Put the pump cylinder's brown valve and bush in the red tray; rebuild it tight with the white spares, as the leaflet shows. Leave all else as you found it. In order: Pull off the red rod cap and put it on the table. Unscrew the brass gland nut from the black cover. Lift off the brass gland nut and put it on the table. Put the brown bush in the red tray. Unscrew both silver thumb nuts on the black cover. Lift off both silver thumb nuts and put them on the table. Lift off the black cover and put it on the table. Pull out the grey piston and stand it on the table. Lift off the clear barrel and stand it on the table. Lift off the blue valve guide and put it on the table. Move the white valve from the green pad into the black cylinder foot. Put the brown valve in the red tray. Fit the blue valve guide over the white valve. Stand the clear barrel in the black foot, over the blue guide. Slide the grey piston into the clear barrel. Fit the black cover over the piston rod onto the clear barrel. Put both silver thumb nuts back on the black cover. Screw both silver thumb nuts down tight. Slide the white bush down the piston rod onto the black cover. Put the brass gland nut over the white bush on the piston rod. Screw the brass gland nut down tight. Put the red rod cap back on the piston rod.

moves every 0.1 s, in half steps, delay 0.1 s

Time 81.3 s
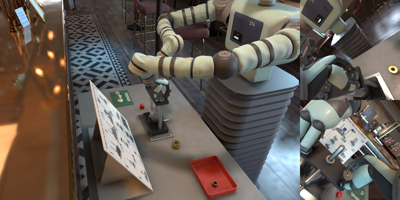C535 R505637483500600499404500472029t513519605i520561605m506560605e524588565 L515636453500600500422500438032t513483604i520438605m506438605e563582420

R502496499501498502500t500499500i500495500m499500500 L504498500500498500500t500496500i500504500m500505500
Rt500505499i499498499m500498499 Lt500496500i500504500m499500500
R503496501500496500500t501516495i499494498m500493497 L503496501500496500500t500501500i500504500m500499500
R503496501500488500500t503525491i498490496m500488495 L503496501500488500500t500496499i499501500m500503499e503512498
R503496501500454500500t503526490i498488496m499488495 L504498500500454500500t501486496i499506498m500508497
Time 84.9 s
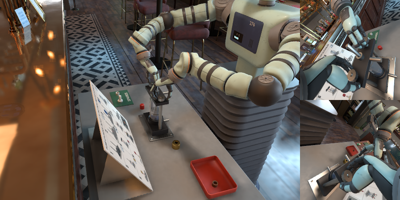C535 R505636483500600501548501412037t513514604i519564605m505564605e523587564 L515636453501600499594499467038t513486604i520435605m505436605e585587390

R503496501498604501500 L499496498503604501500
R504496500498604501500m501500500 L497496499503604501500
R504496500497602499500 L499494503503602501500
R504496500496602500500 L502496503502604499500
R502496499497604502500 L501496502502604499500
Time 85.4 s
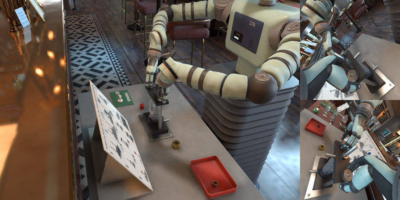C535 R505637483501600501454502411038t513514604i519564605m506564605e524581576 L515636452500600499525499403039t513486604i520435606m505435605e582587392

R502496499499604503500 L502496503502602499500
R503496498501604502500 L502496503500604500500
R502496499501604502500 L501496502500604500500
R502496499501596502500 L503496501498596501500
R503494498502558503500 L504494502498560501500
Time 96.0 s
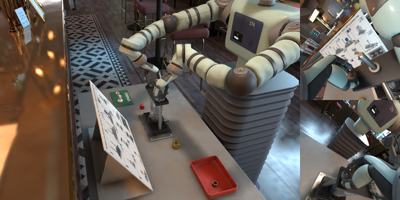C535 R505636482500600500600500497022t513522604i521556605m505556605e525584537 L514636453499600500577500564022t514479604i521444606m505444605e573588404

hold
Rt500514496i498492498m500493498 Lt500490498i498507498m500504499
Rt500505499i499497499m500498499 Lt500497500i499502500m500501500
Rt500499500i500501500m500501500 L504496502500502500500t500501500i500499500m500499500
R503496501500502500500t500499500i500501500m500501500 L504496502500504500500t500501500i500499500m500499500
R503496501500512500500t500498500i500502500m500502500 L501496502500512500500t500502500i500499500m500498500
R504498502500546500500t500498500i500502500m500502500 L501498502500546500500t500502500i500498500m500498500
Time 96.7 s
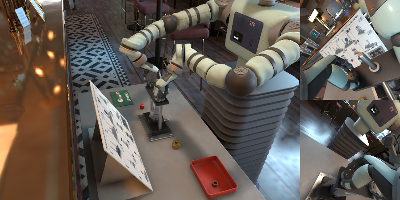C535 R505636482500600500600500496025t513520605i521558606m505558605e525584537 L515636453500600500578500563026t514481605i521442606m505442605e573588404

R504498502500584500500t500495500i500505500m500505500 L503498501500582500500t500505500i500493500m500494500
R502496503500600500500t500494500i500506500m500506500e493516602 L503496501500600500500t500505500m500493500
R502496503498604501500i499504500m501505500 L503494501501604502500t499504500i499495499m500495500
R502498503498604501500t500498500 L503496501503604501500m500498500
R501498502497604499500e507494586 L502498499503604501500t499500500
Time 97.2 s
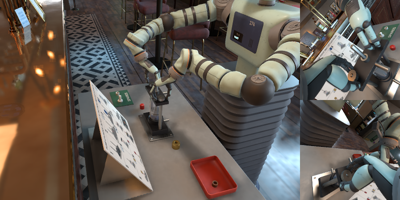C535 R505636482499600501571501430037t513514605i521564606m505564605e523587559 L515636453501600499600499496038t514486605i521435606m505435605e583589393

R501496502497602499500 L502496499503604501500
R503498501497602499500 L499494498503602501500
R503498501497602499500 L499494498503602501500i500501500
R505496501498602501500 L500496500502604499500
R504496500498602501500e499510491 L501496502502604499500
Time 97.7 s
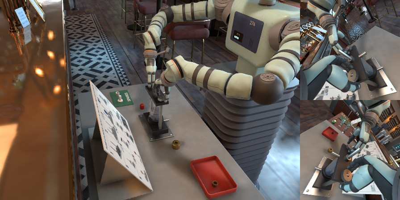C535 R505636483500600501481501402038t513514605i520564606m506565605e524581576 L515636453500600499552499414038t513486605i520435605m505435605e584586391

R502496499498604501500 L502496503502602499500
R503498501499604503500 L502496503500602500500
R503496501499604503500 L501496502500604500500
R502496499501604502500 L504496502500604500500
R502496499501596502500 L504496502500596500500
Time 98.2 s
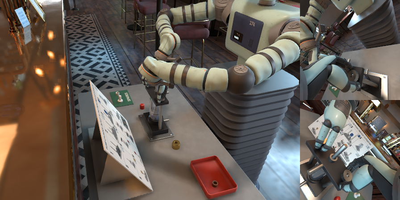C535 R505636483501600500408501461038t513514605i520564606m506565605e523584567 L514636453500600500458500409038t513486605i520436605m505435605e570587408

R504496500502560503500 L503496501497560499500
L503494501497522499500
hold
R503496501
L504498502498500501500
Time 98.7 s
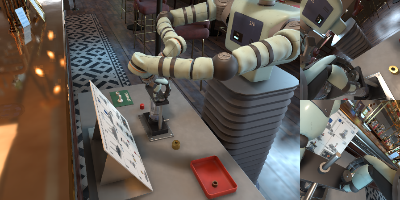C535 R505636482500600500400500506038t513514605i520564606m506565605e522584556 L514636453500600501421501438038t513486605i520436605m505435605e563584421

L503498501
R502498499
hold
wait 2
Rt500506500i500494500m500495500 Lt500495500i500505500m500505500
R503498501
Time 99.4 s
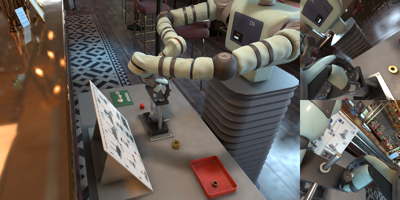C535 R505636482500600500400500506038t513514605i520564606m506565605e522584555 L514636453500600500421500438038t513486605i520436605m505435605e563584421

Rt500506500i500494500m500495500 Lt500495500i500505500m500505500
Rt500505500i500494500m500494500 L505496501t500495500i500505500m500506500
Rt500505500i500494500m500495500 L505496501500498500500t500495500i500505500m500505500
Rt500499500i500499500m500494500 Lt500500499i500505500m500506500
R503496501500498500500t500505499i499497499m500498499 L503498501500498500500t500496499i500501500m500502499
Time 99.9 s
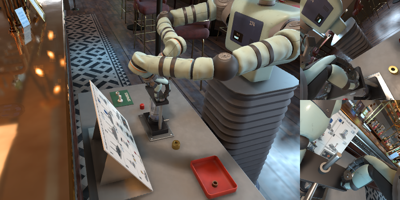C535 R505636482500600500400500506025t513520605i520557606m506558606e522584555 L514636453500600500422500438025t513481605i520443605m505443606e563584421

Rt501513497i499494498m500495498 Lt501488497i499504499m500505498
R503498501500496500500t501520494i499490497m499492496 L502498499500496500500t502481495i499507497m500508496
R503498501500488500500t501520494i499490497m499491496 L504496500500488500500t502480494i499509497m499509496
R503496501500454500500t502520494i498489497m499490496e502502538 L504496500500454500500m499510496
R503496501500418500500 L503496501500418500500t502480494
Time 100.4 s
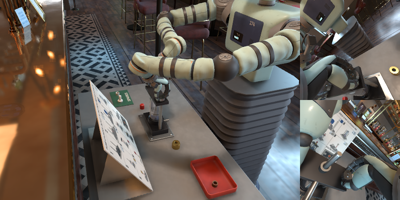C535 R505636482500600500400500501022t513521604i521556605m505556605e522584557 L514636453500600500425500434022t512479604i520444605m506444605e564584420

R503496501500402500500t501520494 L504496500501400502500m500509497
R503496501498396501500m501491497 L504496500501396502500e559514412
R503496501497396499500 L504496500500396500500
R501496502499396498500 L503496501503396501500
R501496502498396501500 L502496499503396501500t504481495
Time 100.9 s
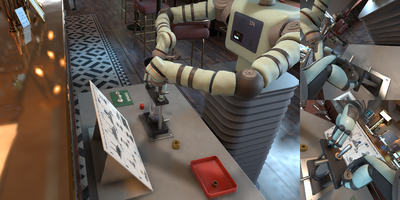C535 R505636482500600501436501423022t513521605i520556605m505556605e524583574 L515636453501600498504498400022t511479604i521444605m505444605e577587398

R501496502498398501500 L503496498501398502500
R500496500499398498500 L504496500501398502500
R500496500499398498500 L504496500501398502500
R500496500499398498500 L503498501501398502500i497510498m500511496
R502496499499396498500 L504498502501396502500
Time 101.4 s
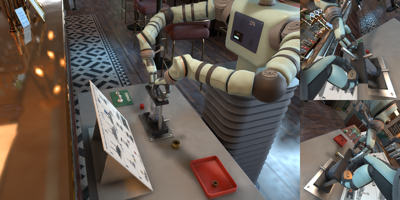C535 R505636482500600501528501404022t514522605i520556606m506556605e523584571 L515636453501600499585499448022t512477604i521443605m505443606e585582388

R502496499499396498500 L503496501501396502500
R502496499500396500500 L503496501500396500500
R503496501501396502500 L503498501498396501500
R503496501501404502500t499519494 L503496501497404502500
R502496499501440502500 L503496501497440502500
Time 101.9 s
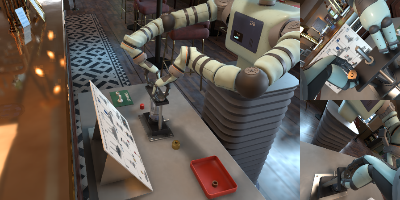C535 R505636482500600500596500470022t514522605i520556606m506557605e523584545 L515636453501600501591499542022t513478605i520443606m506443605e576585399

hold
hold
hold
Rt499510498i499494499m500495499 Lt501491498i499506499m500505499
Rt499500500i500499500m500499500 Lt500499500i500500501m500501500
R504496500500502500500t500499500i500501500m500501500 L503496501500502500500t500501500i500499500m500499500
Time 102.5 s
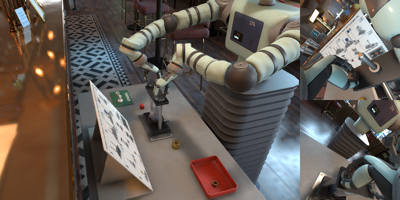C535 R505636482500600500600500496023t514522605i520557606m506557606e525583537 L515636453500600500577500564023t514478605i520443606m506443606e572584404

R504498500500512500500t500498500i500501500m500501500 L503498501502512499500t500502500i500499500m500499500
R503498501500548500500t500499500i500502500m500502500e492520542 L503498501502546499500i500498499m500498499
R503496501500584500500t500498500i500503500m500503500 L503498501500584500500t500502500i500497500m500497500
R504496502500600500500t499493499i499508499m500507499 L504496502500600500500t500507499i500493499m500493499
R502496503499602498500i499506499 L504496502500604500500t499506500i500495500m500494500
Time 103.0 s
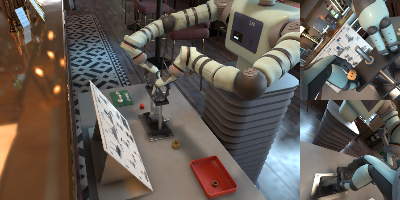C535 R505636482499600501588501453029t514518605i521560606m506560606e523586547 L515636453501600500597499525029t514481605i520439606m506440606e577586398

R502496503497602499500t499496500 L503496501501604502500t499504500m500497500e538484459
R501496502498604501500t499500500m500501500 L502496499503604501500
R501498502497604499500i500499500 L501496497503602501500
R503498501497604499500 L498496497503602501500
R503498501497602499500 L497496499503602501500
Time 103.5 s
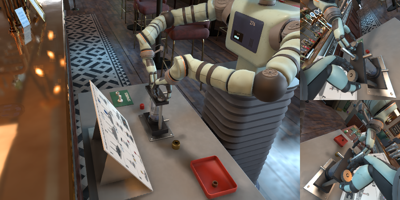C535 R505636482500600502510502401038t513514604i520565605m506565605e524587572 L515636453501600499575498433039t513487605i520435606m506436606e585582388

R503496501498602501500 L501496502503604501500
R504496500498602501500 L501496502502604499500
R504496500498604501500 L502496503502604499500
R502496499498604501500 L502496503502604499500
R500496500499604503500 L503496501499602498500
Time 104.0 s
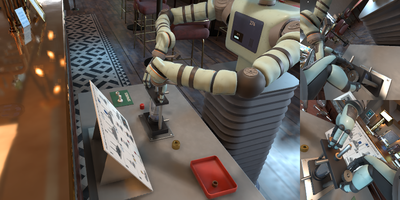C535 R505636482501600500423501436038t513514604i520564605m506565605e524585573 L515636453500600500485500401039t513487605i520435606m506436606e576586399

R503496501501604502500 L503496501497602499500
R503496501502598503500 L504496502498596501500
R502496499502560503500 L504496502498560501500
R503494498502520503500 L503496501497520499500
R504496500503504501500 L503496501497504499500
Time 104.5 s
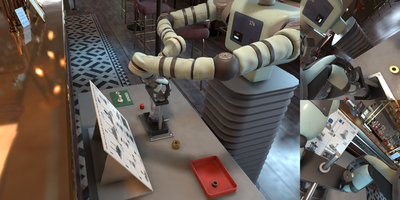C535 R505636482500600499400500506038t513514604i520564605m506565605e523587556 L514636453500600501422501438039t513487605i520435606m506436606e563583420

hold
hold
Rt500502500i500498500m500497500 Lt500495500i500504500m500503500
Rt500505500i500495500m500495500 L504498500498498501500t500493500i500506500m500506500
Rm500495500 Li500507500
Rt500504500i500496500m500495500 Lt500494500i500507500m500506500
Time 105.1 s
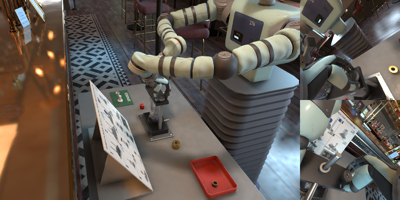C535 R505636482500600500400500507034t513516604i520562605m506562605e523586555 L514636453500600500422500438033t513483605i520438606m506438606e563583421

R503496501500498500500t500504500i500496500m500495500 Lt500498500i500507500m500506500
Ri500496500m500495500 L503496501500498500500t500500499i500507500m500503500
R503496501500498500500t500499500i500496500m499500500 Lt500495499i499504499m500503499
Rt500503500i500499500m500498499 L503498501500498500500t501486497i499506498m500505498
R503498501500496500500t501510498i500496499m500495498 L502498499500496500500t502479494i498509496m499508496
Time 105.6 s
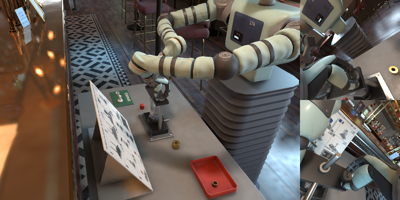C535 R505636482500600500400500505026t513519605i520557605m505558606e523586556 L515636453500600500422500437025t513481605i521444607m506443606e563583420

R503498501500488500500t501514496i499494498m500493497 L502496499500488500500t502479494i498510496m499509496
R503498501500454500500t501513497 L503496501500454500500t502480494i498512496m499510496
R503498501500418500500t500513497i499493498m500492498 L504496502500418500500
R503496501498400501500 L504496500500400500500e551514410
R503496501498396501500t500516496i499492498m500492498 L504496500501396502500i498511497
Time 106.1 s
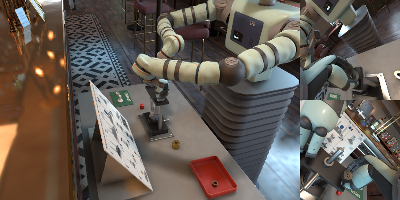C535 R505636482501600501404501472023t513521604i520556605m505557605e523588564 L514636453500600499448499414022t513479604i520445605m505444605e568585411

R503496501498396501500t501518495i499491498m500491497 L502496499501398502500
R501496502499396498500m500490497 L502496499503398501500
R501496502499398498500 L503496498503396501500
R500498500497398499500m499490496 L503496498501396502500
R500498500497398499500 L503496498501398502500
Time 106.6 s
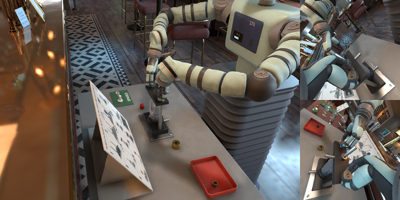C535 R505636482500600501471501404022t513522604i520556605m506557606e525584576 L515636453501600499543499410022t512478604i521444606m504444605e582584391

R500496500500398500500 L504496500501398502500
R502496499500396500500 L504496500500398500500
R502496499499396498500 L502496499501398502500
R503496501501398497500 L503496501499396503500
R503496501500396500500 L503496501498396501500
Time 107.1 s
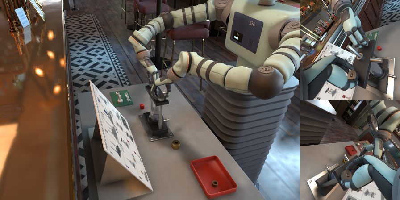C535 R505636482500600500563500422022t515522604i520556605m504556605e523587562 L515636453501600501599499484022t512478604i521444606m504443605e583581390

R502496499501396502500 L502496499498396501500i498513496
R503496501501404502500 L503496501498404501500
R503496501501440502500t498517495i498490497 L503496501498440501500
R502496499503478501500
L503494501497496499500
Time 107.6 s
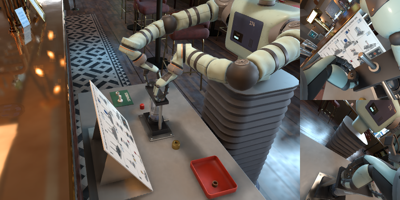C535 R505636482501600499600499495022t514522604i520557605m504556605e525584538 L514636453500600502577499563022t513478604i521444606m504444605e571581403

hold
hold
R503496501500500500500
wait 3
Rt498515496i499491498m500492498 L503496498500502500500t502484496i497511497m500508497
R503496501501502502500t499506499i500496499m500497499 Lt501493499i499505499m500504499
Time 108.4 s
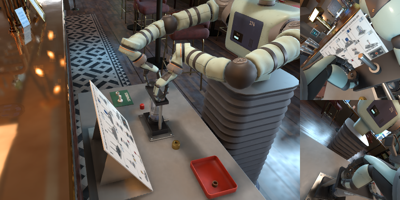C535 R505636482501600500600499497022t514522604i520557605m504556605e525583536 L514635453500600501576500565022t513478604i521444606m504444605e571581404

R503496498501504502500t500499500i500501500m500500499 L503496498500502500500t500501500i500499500m500499500
R503498498500512500500m500501500 L504496500500510500500
R503498501500546500500t500498500i499502500m500501500 L504496500500546500500t500501500i500498500m500498500
R503496501500584500500t500498500i499502500m500502500 L502498499500584500500t500502500i500498500m500498500
R504496502500600500500t500496500i500504500m500505500 L503498501500600500500t500504500i500496500m500495500
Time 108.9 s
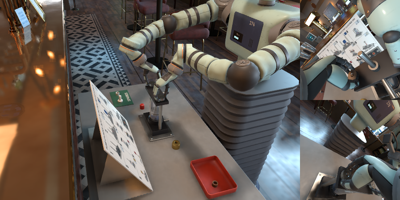C535 R505636482500600500598500480026t514520604i520559606m504558605e524584541 L515635453501600501586499551026t513480605i521442606m504442606e573582401

R502496503500604500500t500494500i500505500m500506500 L504496502501604502500t499507499i499493499m500494499
R502496503497604499500t499495500m501505500 L503496501501604502500t500505499i499495499
R502498503497604499500t499497500e507496586 L502498499503604501500t500503500m501498500
R501498502497604499500 L502498499503604501500
R503496501497602499500 L499496498503602501500
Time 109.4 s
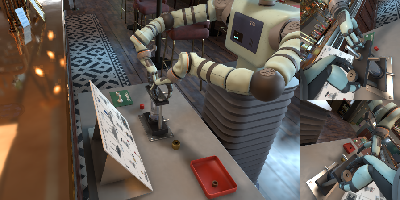C535 R505636482500600501539501408038t513514605i520564606m505564605e524587568 L515636453501600499590498457038t513486604i520435605m505436605e585581389

R504496500497602499500 L499496498503602501500
R504496500498602501500 L500496500503604501500t500499500
R504498500498602501500 L501496502502604499500
R503496501498604501500 L502496503502604499500
R502496499498604501500 L502496503500604500500
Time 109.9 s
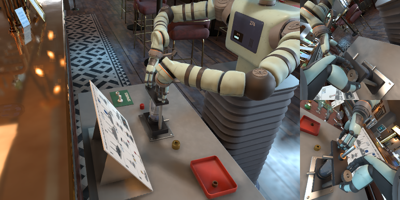C535 R505636482500600501445501416038t513514605i520565606m505565605e524583575 L515636452500600499515499401038t513486605i520435605m505436605e579585395

R500496500501604502500 L502496503500604500500
R503496501501604502500 L503498501499602498500
R503496501501598502500 L503496501497596499500
R502494499502560503500 L504496502498560501500e471498566
hold
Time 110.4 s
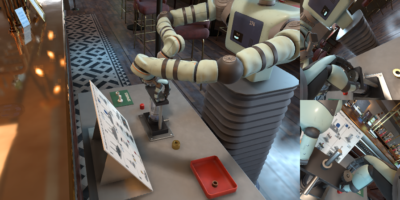C535 R505636482501600499400501497038t513514605i520565606m505565605e522585558 L514636453500600501428500431038t513486605i520435605m505436605e564583418

R504498500503504501500 L504496500497504499500
hold
R503496501
Rt500504500i500496500m500497500 Lt500497500i500502500m500503500
Rt500506500i500494500m500495500 Lt500495500i500505500m500505500
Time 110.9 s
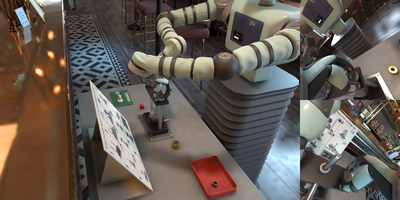C535 R505636482500600500400500507038t513514605i520565606m505565605e522584555 L515635453500600500421500438038t513486605i520435605m505436605e563583421

Ri500494500m500495500 L504498502t500495500m500505500
Rt500505500i500494500m500495500 L504498502500498500500t500495500i500505500m500505500
R504498502500498500500t500504500i500494500m500495500 Lt500496500i500505500m500505500
Rt500499500i500494500m500495500 L503496501t500501500m500505500
R503496501t500503499i500497499m500498499 Li500504500m500501500
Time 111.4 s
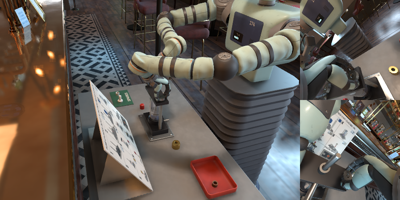C535 R505636482500600500400500506025t513520605i520557606m505558605e522584555 L515636453500600500422500438026t513481605i520441605m505442606e563584421

R503496501500498500500t500511497i499494498m500496498 L503496501498498501500t500498499i499500500m500501499
Rt501519495i499491497m500493497 Lt500490498i499503499m500505498
R504498500500496500500t501519495i498490497m500492497 L504498500501496502500t501485496i499506498m500508497
R503496501500488500500t501519495i498489497m500491497 L503498501501488502500t501486497
R503496501500454500500 L503496501500454500500
